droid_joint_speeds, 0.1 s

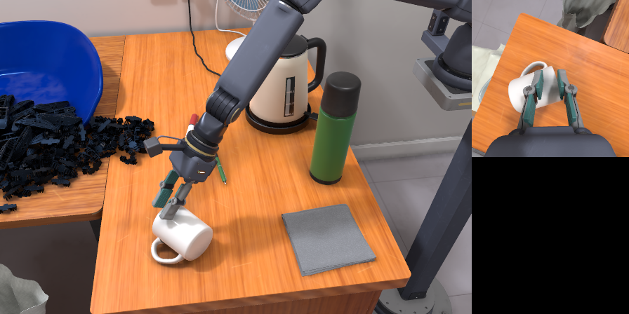R joints 4 70 26 72 -59 10 -150, 748 155 95, 55 26 -80, 42 -91 -1, 24. Camera 678 706 727, -9 -73 -68, -99 12 0

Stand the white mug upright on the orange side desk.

[0.04, 0.00, 0.03, 0.02, 0.03, -0.03, 0.03, 1.00]
